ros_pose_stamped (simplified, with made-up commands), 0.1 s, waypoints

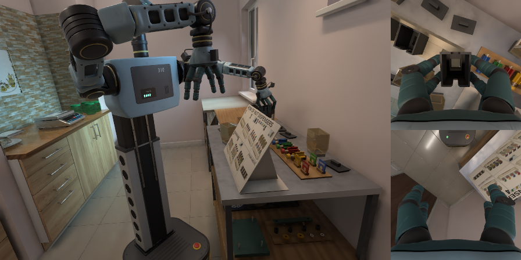R 417 -23 408, -1 0 -100, 0 100 0, 112, tips 19 -66 131, 19 66 131, -19 66 131, -19 -66 131. L 315 649 209, 11 32 -94, 94 -35 -1, 43, tips 19 29 130, 19 -31 131, -19 -30 131, -19 29 131. Base. Camera 847 -518 494, -67 68 -30, 73 68 -9
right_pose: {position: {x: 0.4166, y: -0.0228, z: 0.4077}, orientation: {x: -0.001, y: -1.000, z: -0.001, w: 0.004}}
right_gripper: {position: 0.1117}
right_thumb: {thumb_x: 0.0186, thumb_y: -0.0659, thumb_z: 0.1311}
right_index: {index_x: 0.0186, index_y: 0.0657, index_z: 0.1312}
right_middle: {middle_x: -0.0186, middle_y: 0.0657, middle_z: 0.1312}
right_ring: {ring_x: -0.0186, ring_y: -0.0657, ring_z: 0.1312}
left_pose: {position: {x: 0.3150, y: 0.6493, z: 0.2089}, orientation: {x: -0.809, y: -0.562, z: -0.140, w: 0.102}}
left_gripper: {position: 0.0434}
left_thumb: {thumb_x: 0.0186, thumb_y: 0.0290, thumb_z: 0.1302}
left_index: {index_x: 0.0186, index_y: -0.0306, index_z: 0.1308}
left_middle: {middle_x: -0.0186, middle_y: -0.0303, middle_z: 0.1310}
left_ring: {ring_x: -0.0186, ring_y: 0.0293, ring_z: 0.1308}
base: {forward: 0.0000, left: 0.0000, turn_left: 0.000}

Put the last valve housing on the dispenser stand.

right_pose: {position: {x: 0.4111, y: -0.0170, z: 0.4097}, orientation: {x: -0.001, y: -1.000, z: 0.001, w: 0.001}}
left_pose: {position: {x: 0.3109, y: 0.6537, z: 0.2069}, orientation: {x: -0.808, y: -0.564, z: -0.141, w: 0.098}}
left_gripper: {position: 0.0287}
left_thumb: {thumb_x: 0.0186, thumb_y: 0.0080, thumb_z: 0.1235}
left_index: {index_x: 0.0186, index_y: 0.0044, index_z: 0.1178}
left_middle: {middle_x: -0.0186, middle_y: 0.0047, middle_z: 0.1170}
left_ring: {ring_x: -0.0186, ring_y: -0.0037, ring_z: 0.1178}
